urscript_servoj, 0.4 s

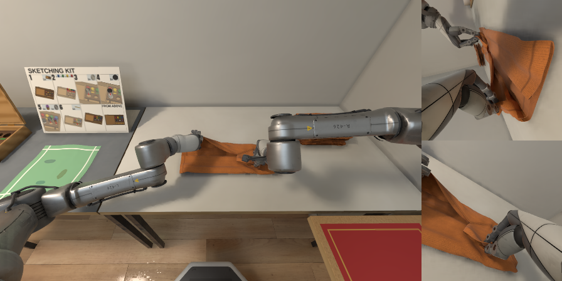R joints 70 62 -78 132 -142 85 -77, 510 -178 47, 9 4 -100, 98 -20 8, 0, tips 17 41 135, 26 52 135, 6 54 137, -11 51 131. L joints 33 47 -60 122 0 -39 -16, 624 77 63, 89 0 -46, 0 100 0, 0, tips 17 -41 135, 25 -57 136, 6 -56 136, -11 -52 132. Torso joints 640. Base. Head 0 46. Camera 135 0 559, 69 0 -72, 0 -100 0
servoj([1.2221, 1.0764, -1.3586, 2.3022, -2.4860, 1.4795, -1.3443]) # right
rq_move(255) # right
set_thumb([0.017, 0.041, 0.135]) # right
set_index([0.026, 0.052, 0.135]) # right
set_middle([0.006, 0.054, 0.137]) # right
set_ring([-0.011, 0.051, 0.131]) # right
servoj([0.5809, 0.8179, -1.0460, 2.1263, -0.0003, -0.6789, -0.2728]) # left
rq_move(255) # left
set_thumb([0.017, -0.041, 0.135]) # left
set_index([0.025, -0.057, 0.136]) # left
set_middle([0.006, -0.056, 0.136]) # left
set_ring([-0.011, -0.052, 0.132]) # left
set_torso([0.640])
set_base([0.000, 0.000, 0.0000])
set_head([0.0010, 0.8046])

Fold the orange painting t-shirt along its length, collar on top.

servoj([1.2851, 1.1178, -1.3194, 2.2569, -2.3832, 1.4419, -1.4169]) # right
set_thumb([0.019, 0.059, 0.128]) # right
set_index([0.023, 0.044, 0.132]) # right
set_middle([0.006, 0.046, 0.133]) # right
set_thumb([0.019, -0.058, 0.129]) # left
set_index([0.023, -0.048, 0.132]) # left
set_middle([0.006, -0.051, 0.133]) # left
set_base([0.000, 0.000, 0.0004])
